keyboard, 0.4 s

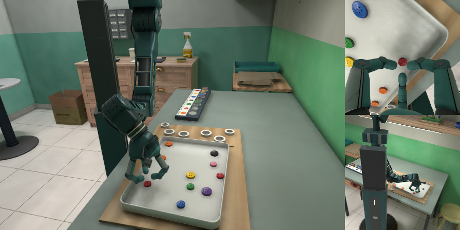R -99 462 558, 0 100 0, -96 0 27, 24, tips 0 -22 136, 17 10 135, -17 10 135. Base. Camera 509, -2 41 91, 100 4 0

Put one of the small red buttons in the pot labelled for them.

> a1 f8 w2 z2
